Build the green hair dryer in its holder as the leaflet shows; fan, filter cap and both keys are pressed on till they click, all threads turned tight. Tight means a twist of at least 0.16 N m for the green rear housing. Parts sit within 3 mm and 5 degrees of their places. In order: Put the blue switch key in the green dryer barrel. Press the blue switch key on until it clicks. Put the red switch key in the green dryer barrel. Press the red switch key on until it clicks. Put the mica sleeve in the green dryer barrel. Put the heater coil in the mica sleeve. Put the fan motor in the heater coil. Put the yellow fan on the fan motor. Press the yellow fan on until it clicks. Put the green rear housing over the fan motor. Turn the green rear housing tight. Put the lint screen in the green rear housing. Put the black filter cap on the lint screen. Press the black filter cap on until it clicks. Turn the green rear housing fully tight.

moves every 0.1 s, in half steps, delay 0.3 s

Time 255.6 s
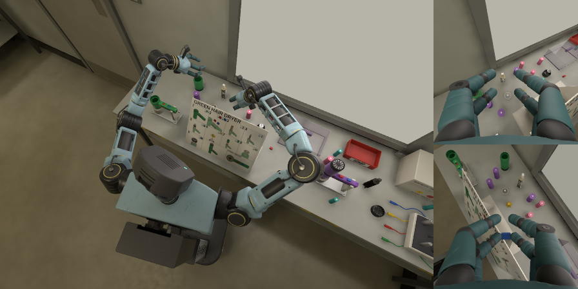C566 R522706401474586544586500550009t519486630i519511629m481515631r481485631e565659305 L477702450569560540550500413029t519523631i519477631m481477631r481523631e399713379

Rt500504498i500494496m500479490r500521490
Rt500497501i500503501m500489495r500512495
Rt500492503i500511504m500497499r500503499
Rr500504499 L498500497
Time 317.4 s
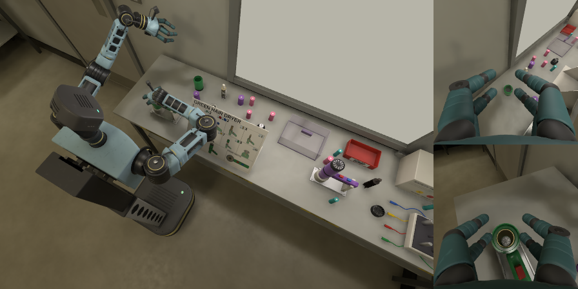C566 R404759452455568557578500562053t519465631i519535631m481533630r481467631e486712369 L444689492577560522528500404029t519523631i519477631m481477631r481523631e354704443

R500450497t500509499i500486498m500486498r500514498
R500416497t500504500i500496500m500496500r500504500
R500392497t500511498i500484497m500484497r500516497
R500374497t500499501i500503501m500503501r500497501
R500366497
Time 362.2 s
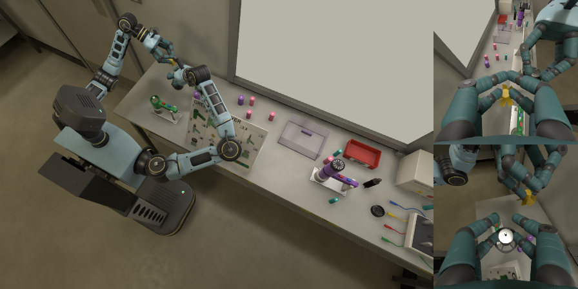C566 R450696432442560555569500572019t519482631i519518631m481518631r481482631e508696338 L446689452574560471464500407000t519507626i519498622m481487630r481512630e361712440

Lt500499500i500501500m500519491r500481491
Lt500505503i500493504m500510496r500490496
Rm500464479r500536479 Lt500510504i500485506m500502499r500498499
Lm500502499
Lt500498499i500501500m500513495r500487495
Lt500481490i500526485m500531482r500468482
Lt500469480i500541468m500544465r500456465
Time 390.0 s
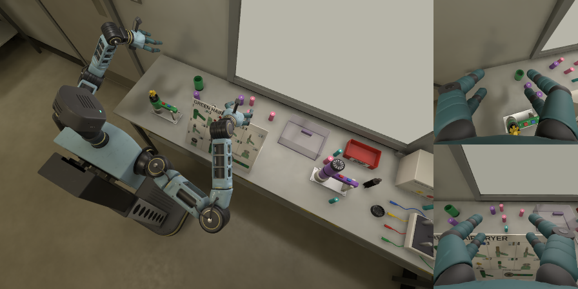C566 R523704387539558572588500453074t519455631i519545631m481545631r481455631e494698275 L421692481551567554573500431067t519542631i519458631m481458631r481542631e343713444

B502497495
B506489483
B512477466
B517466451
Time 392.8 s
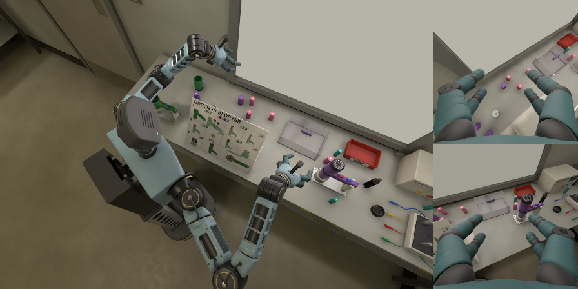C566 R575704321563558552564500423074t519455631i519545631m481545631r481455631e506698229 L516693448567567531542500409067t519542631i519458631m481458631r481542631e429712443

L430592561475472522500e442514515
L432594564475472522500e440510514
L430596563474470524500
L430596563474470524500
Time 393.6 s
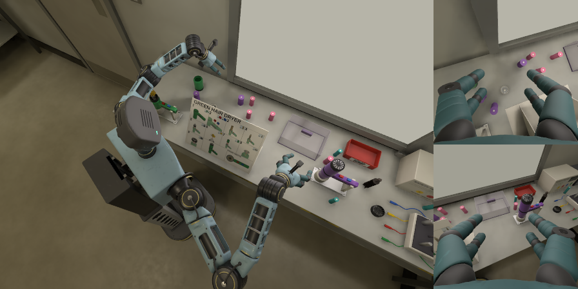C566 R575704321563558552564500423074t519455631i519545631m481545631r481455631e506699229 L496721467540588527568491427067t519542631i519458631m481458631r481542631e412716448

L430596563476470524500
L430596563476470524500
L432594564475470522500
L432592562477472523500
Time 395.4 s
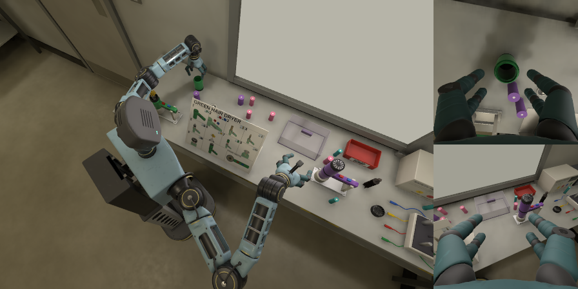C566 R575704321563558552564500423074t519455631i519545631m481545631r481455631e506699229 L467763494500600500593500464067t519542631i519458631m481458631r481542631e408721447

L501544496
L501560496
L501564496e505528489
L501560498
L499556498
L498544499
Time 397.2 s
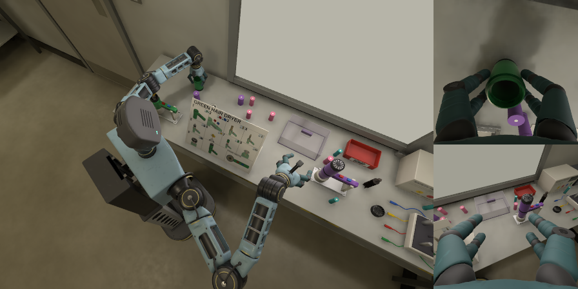C566 R575704321563558552564500423074t519455631i519545631m481545631r481455631e506699229 L467780494500600500593500464045t519530631i519468631m481468632r481531631e408727445

Lt500469486i500546475m500546475r500454475
Lt499472489i500544478m500544478r500457478
Lt499474490i500542480m500542480r500460480
Lt499475491i500540481m500540481r500461482
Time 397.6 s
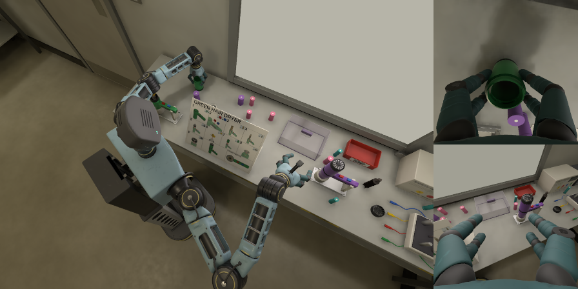C566 R575704321563558552564500423074t519455631i519545631m481545631r481455631e506699229 L467780494500600500593500464039t519527630i519471631m481471631r481528631e408727445

Lt499476492i500539482m500539482r500462483
Lt499477492r500463483
Li500538483m500538483
L499488498r500464484
L497468497
L490442491500494500500
L477424479500484500500
L464410467500474500500
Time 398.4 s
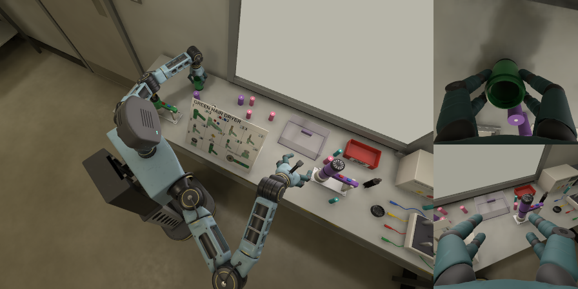C566 R575704321563558552564500423074t519455631i519545631m481545631r481455631e506699229 L467779494500600500593500464039t520527630i519471631m481471631r481528631e408727445

L451404455500464500500
L442400448500458500500e425470508
L437398443500456500500e419452508
L438398441498456501500e419432508
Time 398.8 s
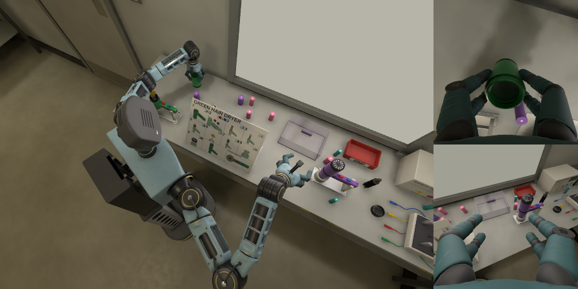C566 R575704321563558552564500423074t519455631i519545631m481545631r481455631e506699229 L464767490500600500596500473039t520527630i519471631m481471631r481528631e403725446

L436400440498454501500e420428502
L434404440496454501500e424436495
L433410437496454501500e429448488
L429418434496454501500
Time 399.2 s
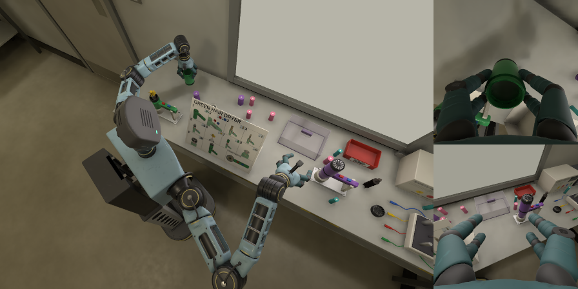C566 R575704321563558552564500423074t519455631i519545631m481545631r481455631e506698229 L454751482500600502600500497039t520527630i519471631m481471631r481528631e390718448

L428426432498454501500
L423438428498452501500
L420448423498452499500
L415460419498454499500
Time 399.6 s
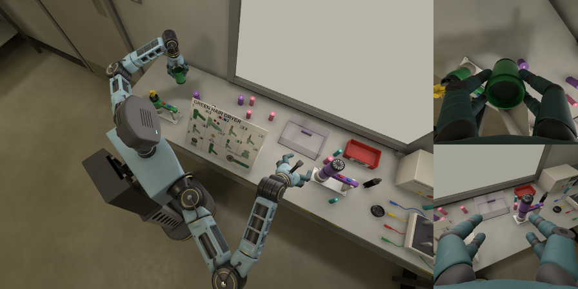C566 R575704321563558552564500423074t519455631i519545631m481545631r481455631e506698229 L443736472500600501597499523039t520527630i519471631m481471631r481528631e377708446

L410470416498454501500e397412416
L408480413496454501500e404412400
L410486414496456501500e412424387
L422490424496460499500e427442392
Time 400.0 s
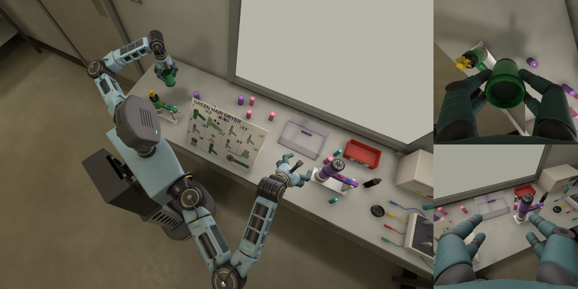C566 R575704321563558552564500423074t519455631i519545631m481545631r481455631e506698229 L430728460501600502588499547039t520527630i519471631m481471631r481528631e362697439

L437494438498468499500
L458496459498478499500
L476498476
L490500491t499478493i501538483m501538483r501464484
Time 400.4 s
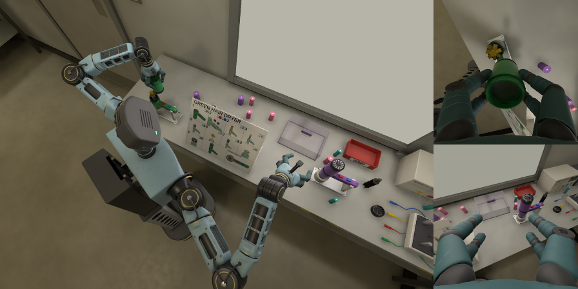C566 R575704321563558552564500423074t519455631i519545631m481545631r481455631e506698229 L416726447500600501574499567039t520527630i519471631m481471631r481528631e347684423

Li501538483m501538483r501464484
Li501538483m501538483r501464484
Li501538483m501538483r501464484
Li501538483m501538483r501464484
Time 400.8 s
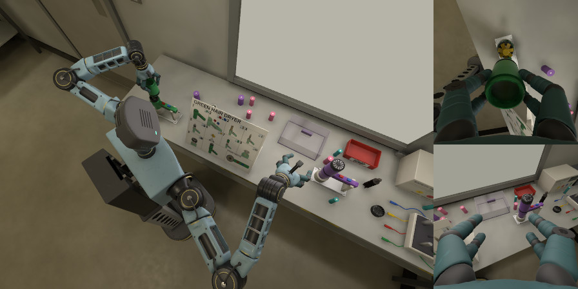C566 R575704321563558552564500423074t519455631i519545631m481545631r481455631e506698229 L412725443500600501569499572039t519527630i519471631m481471631r481528631e342681414

Li501538483m501538483r501464484
Li502538483m502538483r502464484
Li502538483m502538483r502464484
Li502538483m502538483r502464484
Li502538483m502538483r502464484
Li502538483m502538483r502464484
Li502538483m502538483r502464484
L496500501i502538483m502538483r502464484
L484506512498500499500i502538483m502538483r502464484
L470516525i502538483m502538483r502464484
L460524537i502538483m502538483r502464484
L457530540498500499500i502538483m502538483r502464484
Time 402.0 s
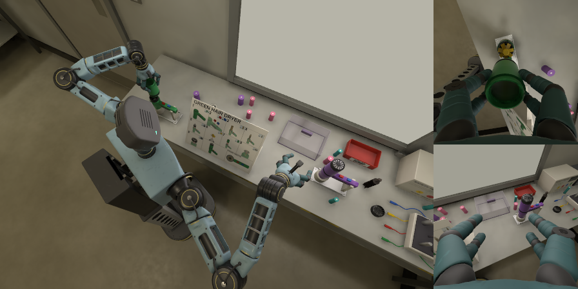C566 R575704321563558552564500423074t519455631i519545631m481545631r481455631e506698229 L412726443500600500569500572039t519527630i519471631m481471631r481528631e342681414

L468536530i502538483m502538483r502464484
L481542515i502538483m502538483r502464484
L492546506i502538483m502538483r502464484
L498548499i502538483m502538483r502464484
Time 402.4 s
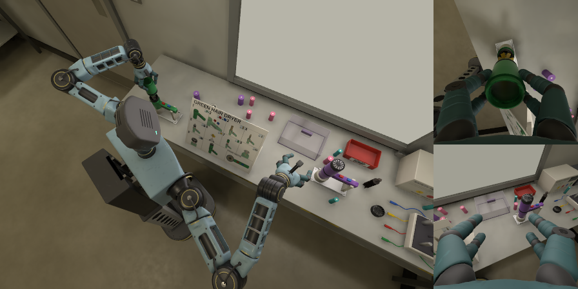C566 R575704321563558552564500423074t519455631i519545631m481545631r481455631e506698229 L407729448501600499569501572039t519527630i519471631m481471631r481528631e341680411

L498548499i502538483m502538483r502464484
L499546498i502538483m502538483r502464484
L498540499i502538483m502538483r502464484
L499530498i502538483m502538483r502464484
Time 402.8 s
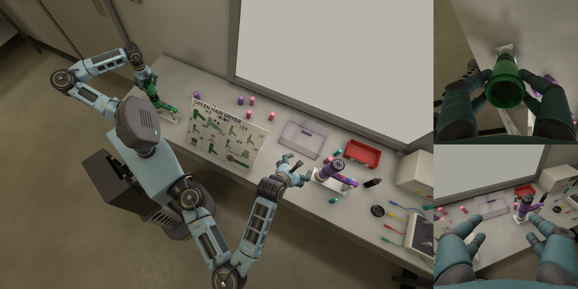C566 R575704321563558552564500423074t519455631i519545631m481545631r481455631e506698229 L405736451500600498569501572039t519527630i519471631m481471631r481528631e340680410

L501524498i502538483m502538483r502464484
L499518498i502538483m502538483r502464484
L498512499i502538483m502538483r502464484
L498506499i502538483m502538483r502464484
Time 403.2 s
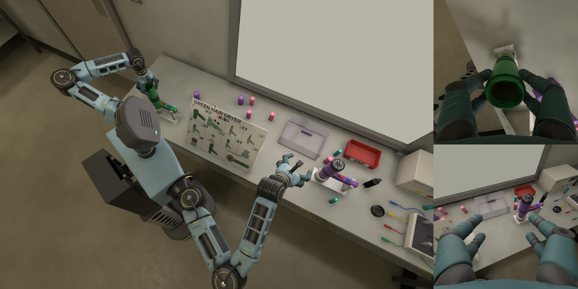C566 R575704321563558552564500423074t519455631i519545631m481545631r481455631e506698229 L405743451500600498569501572039t519527630i519471631m481471631r481528631e341680411

Li502538483m502538483r502464484
Li502538483m502538483r502464484
Li502538483m502538483r502464484
Li502538483m502538483r503464484
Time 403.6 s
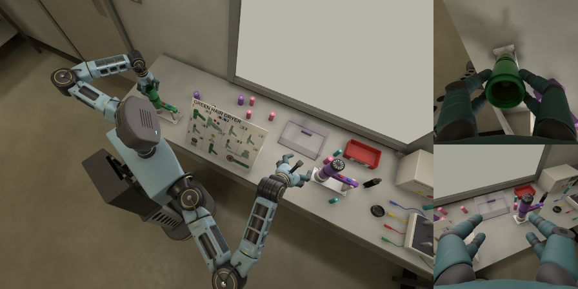C566 R575704321563558552564500423074t519455631i519545631m481545631r481455631e506698229 L405746451500600498569501572039t519527630i519471631m481471631r481528631e341680411

Lt498478493i503538483m503538483r503464484
Li503538483m503538483r503464484
Li503538482m503538483r503464484
Li503538482m503538483r503464484
Li503538482m503538483r503463484
Li503538482m503538482r503463483
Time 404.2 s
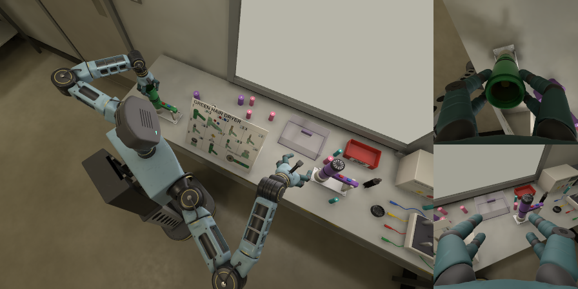C566 R575704321563558552564500423074t519455631i519545631m481545631r481455631e506698229 L405746451500600498569501572039t519527630i519471631m481471631r481528631e341680411

Li503538482m503538482r503463483
Li503538482m503538482r503463483
L501500498i503538482m503538482r503463483
Lt499477493i503538482m503538482r503463483
Li503538482m503539482r503463483
Li503538482m503538482r503463483
Li503538482m503538483r503463483
Li503538482m503538482r503463483
Li503538482m503538483r503463483
L498500499500478500500i503538482m503538483r503463483
L498500499500438500500i503538482m503538483r503463483e501500498
L498498499500400500500i503538482m503538483r503463483
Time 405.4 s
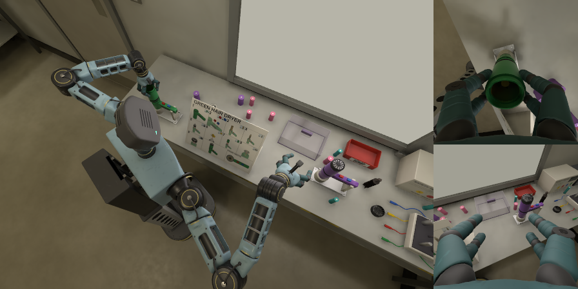C566 R575704321563558552564500423074t519455631i519545631m481545631r481455631e506698229 L405746450500600498569501572039t519528630i519472631m481471631r481528631e341680411

L501498498500378500500i503538482m503538483r503463483
L499498498500370500500i503538482m503538483r503463483
L499500498500368500500i503538482m503538483r503463483e504484495
L500504500500390500500i503538482m503538483r503463483
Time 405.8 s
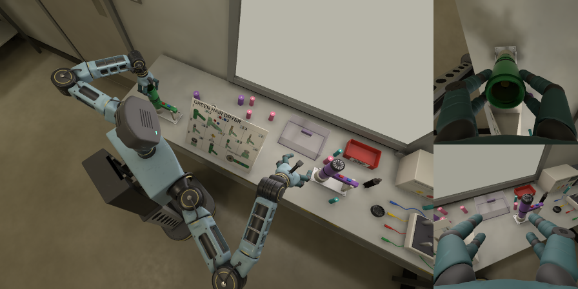C566 R575704321563558552564500423074t519455631i519545631m481545631r481455631e506699229 L405746451501600499548501588039t519528630i519472631m481471631r481528631e341679411

L498512499500430500500i503538482m503538483r503463483
L498518499i503538482m503538483r503463483
L498520499i503538482m503538483r503463483
L500514500i503538482m503538483r503463483
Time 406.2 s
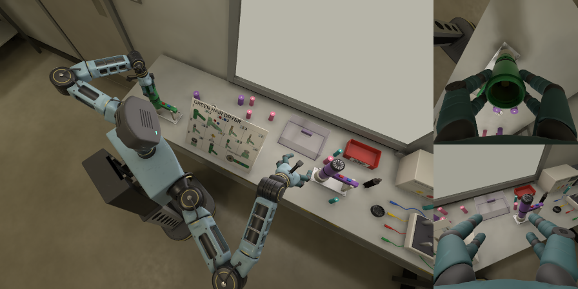C566 R575704321563558552564500423074t519455631i519545631m481545631r481455631e506698229 L405746450501600500478501598039t519528630i519472631m481471631r481528631e341677410

L500508500i503538482m503538483r503463483
Li503538482m503538483r503463483
Li503538482m503538483r503463483
Li503538482m503538483r503463483
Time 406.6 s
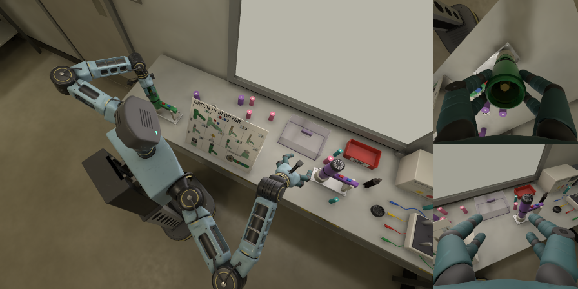C566 R575704321563558552564500423074t519455631i519545631m481545631r481455631e506698229 L405749450501600500464501593039t519528630i519472631m481471631r481528631e342676410

Li503538482m503538483r503463483
L499500498501502498500i503538482m503538483r503463483
L499500498501520498500i503538482m503538483r503463483
L501500498500544500500i502538482m503538483r503463483
L500502500500578500500i502538482m503538483r503463483
L502502501500606500500i502538482m503538483r503463483
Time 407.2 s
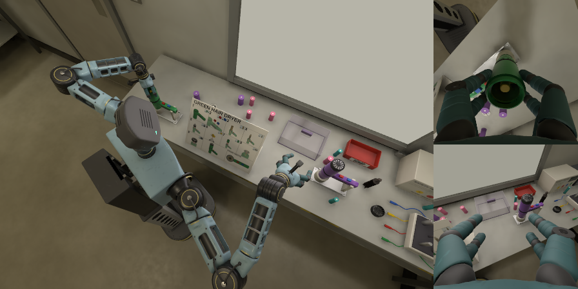C566 R575704321563558552564500423074t519455631i519545631m481545631r481455631e506698229 L405750451501600500465501594039t519528630i519472631m481471631r481528631e342676410

L502502499498622499500i502538482m503538482r503463483
L502502499500630500500i502538482m503538482r503463483
L501502498500632500500i502538482m503538482r503463483
L501502498500634500500i502538482m503538482r503463483
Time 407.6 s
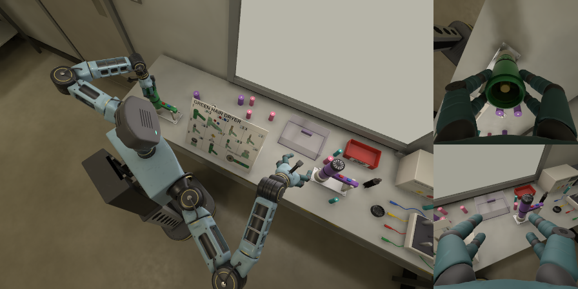C566 R575704321563558552564500423074t519455631i519545631m481545631r481455631e506698229 L405750450501600499500501600039t519528630i519472631m481471631r481528631e342677411

L501500498500634500500i502538482m503538482r503463483
L501500498498634499500i502538482m503538483r503463483
L501502496498634499500i502538482m503538483r503463483
L501502496500634500500i502538482m502538482r503463483
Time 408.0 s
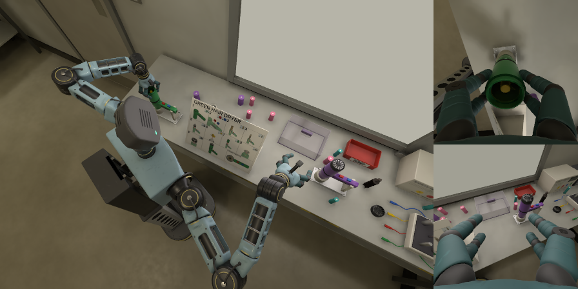C566 R575704321563558552564500423074t519455631i519545631m481545631r481455631e506698229 L405750450500600499567501574039t519528630i519472631m481471631r481528631e342678412

L501500496500632500500i502538482m502538482r503463483
L499500496500632500500i502538482m502538482r503463483
L499500496500632500500i502538482m502538482r503463483
L499502498500634500500i502538482m502538482r503463483
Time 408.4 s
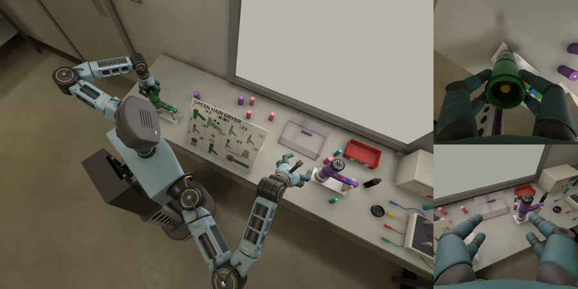C566 R575704321563558552564500423074t519455631i519545631m481545631r481455631e506698229 L405750450499600499600501507039t519528630i519472631m481471631r481528631e342680413

L499502498500634500500i502538482m502538482r503463483
L499500498500634500500i502538482m502538482r503463483
L499500498500632500500i502538482m502538482r503463483
L497502497500632500500i502538482m502538482r503463483
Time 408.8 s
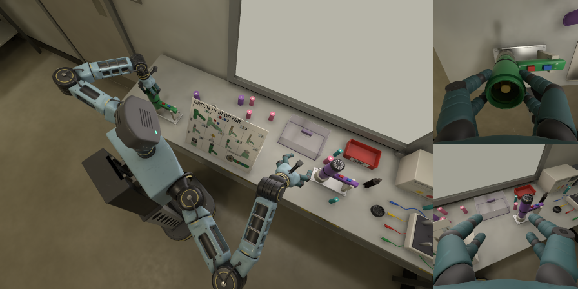C566 R575704321563558552564500423074t519455631i519545631m481545631r481455631e506698229 L405750450499600500577501437039t519528630i519472631m481471631r481528631e341680412

L496502499499632502500i502538482m502538483r503463483
L496500499499634502500i502538482m502538483r503463483
L498502501500634500500i502538482m502538482r502463483
L498502501500626500500i502538482m502538482r502463483
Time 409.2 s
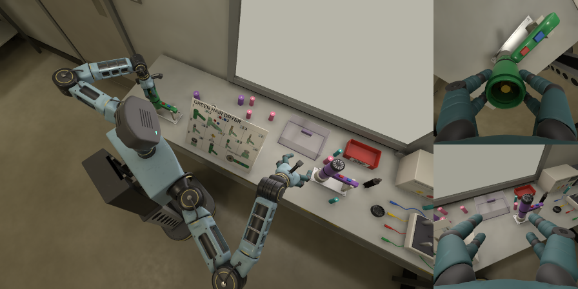C566 R575704321563558552564500423074t519455631i519545631m481545631r481455631e506698229 L405750450499600501513501401039t519528630i519472631m481471631r481528631e341681412

L498500501500592500500i502538482m502538482r502463483
Li502538482m502538482r502463483
L498500499i502538482m502538482r502463483
Li502538482m502538482r502463483
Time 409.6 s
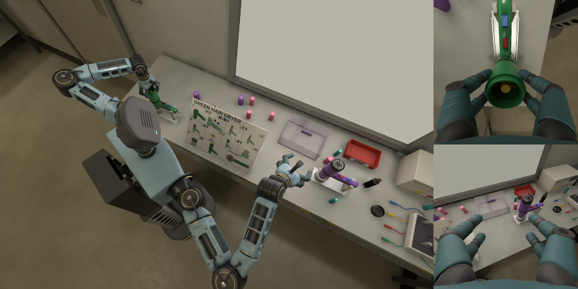C566 R575704321563558552564500423074t519455631i519545631m481545631r481455631e506698229 L405750450500600501442501419039t519528630i519472631m481471631r481528631e340682411

Li502538482m502538482r502463483
Li502538482m502538482r502463483
Lt500488498i501521494m501521494r501480494
Lt500499500i500501500m500501500r500501500
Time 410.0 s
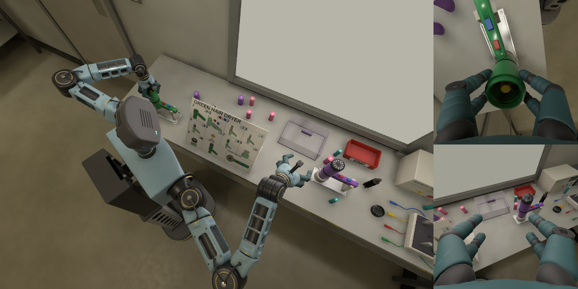C566 R575704321563558552564500423074t519455631i519545631m481545631r481455631e506698229 L405750450500600501425501433040t519528631i519472631m481471631r481529631e340682411

Lt500502500i500498500m500498500r500502500
Lt500504500i500496500m500496500r500503500
L498502499t500506500i500495500m500494500r500505500
Lt500507500i500494500m500494500r500506500
Lt500504500i500495500r500504500
Li500498500m500499500
Lt500502500i500498500m500499500r500502500
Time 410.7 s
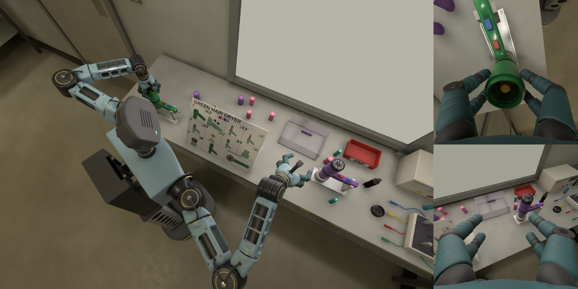C566 R575704321563558552564500423074t519455631i519545631m481545631r481455631e506698229 L405750450500600501425501433048t519532631i519468631m481467631r481532631e340682411

hold
L498500499500488500500
L500500500500468500500
L500498500500436500500e503502505
L500498500500404500500
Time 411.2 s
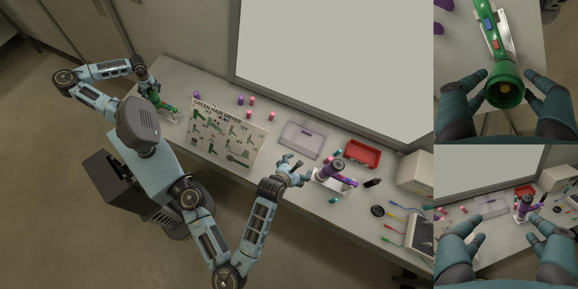C566 R575704321563558552564500423074t519455631i519545631m481545631r481455631e506698229 L405750450500600501425501433058t519537631i519463631m481463631r481537631e340682411

L500498500500380500500
L500500500500366500500
L502500501502362501500e505494505
L502500501502360501500
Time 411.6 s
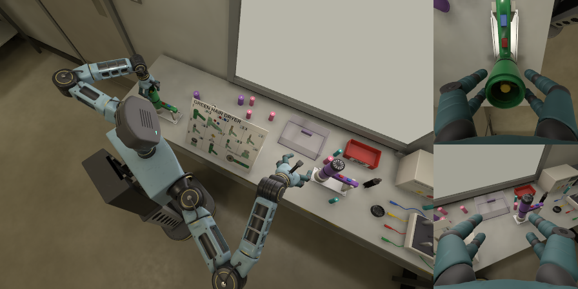C566 R575704321563558552564500423074t519455631i519545631m481545631r481455631e506698229 L405750450499600501456500410058t519538631i519463631m481463631r481537631e341682411

L500500500502362501500
L500500500500360500500
L498500499501360498500
L499498502501360498500e501492498
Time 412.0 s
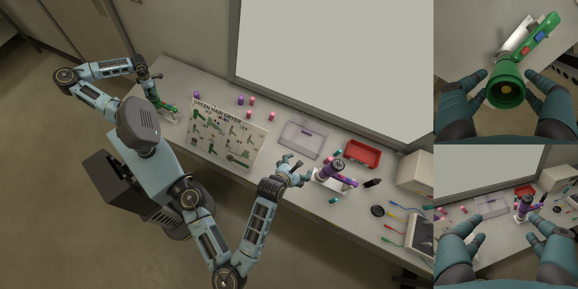C566 R575704321563558552564500423074t519455631i519545631m481545631r481455631e506699229 L405750450498600501531501405058t519538631i519463631m481463631r481537631e341680412

L498498501500362500500
L498500501500362500500
L498500501500362500500
L498500501500360500500
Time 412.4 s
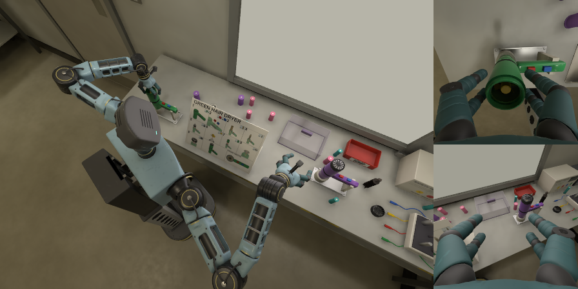C566 R575704321563558552564500423074t519455631i519545631m481545631r481455631e506699229 L405750450499600499590501456058t519538631i519463631m481463631r481537631e342678412

L498498499500360500500e502488494
L496500499500360500500
L496500499500360500500
L496500499500362500500
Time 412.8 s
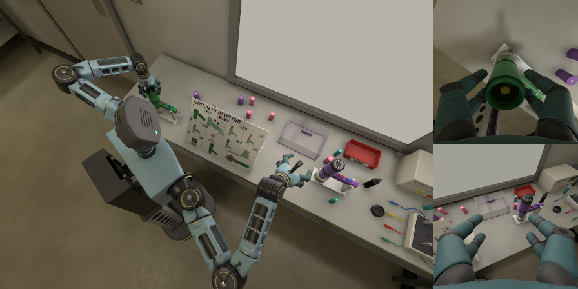C566 R575704321563558552564500423074t519455631i519545631m481545631r481455631e506698229 L405750451500600498595501533058t519538631i519463631m481463631r481537631e343676412

L498500499500362500500
L499500498500362500500e504482493
L499500498500360500500
L497498497500360500500
